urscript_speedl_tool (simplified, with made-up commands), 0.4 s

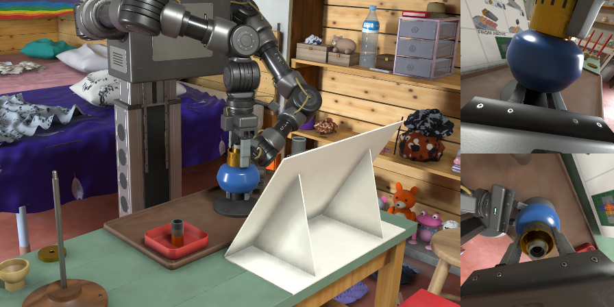R 31 451 1321, 0 100 1, 38 1 -92, 57. L 32 549 1324, -18 14 -97, -98 0 18, 36. Camera 592, 1 32 95, 100 -2 0

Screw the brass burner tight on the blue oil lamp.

right: speedl(in_tool([0.000, 0.001, 0.001, 0.00, -0.01, 2.08]), a=5)
right: rq_move(145)
left: speedl(in_tool([0.000, 0.000, 0.000, 0.00, 0.00, 0.00]), a=5)
left: rq_move(204)
